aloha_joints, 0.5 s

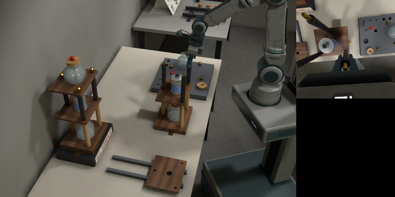R joints 25 1 -5 128 0 41 0, 388 -197 297, 15 -9 -98, -51 -86 0, 21. Torso joints 533. Base. Camera 944 1205 1325, -18 -75 -64, -97 25 -2
[0.445, 0.023, -0.096, 2.227, 0.001, 0.713, -0.003, 0.19, 0.533, 0.000, 0.000, 0.000]

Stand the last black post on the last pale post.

[0.445, 0.044, -0.097, 2.245, 0.005, 0.674, -0.006, 0.10, 0.533, 0.000, 0.000, 0.000]
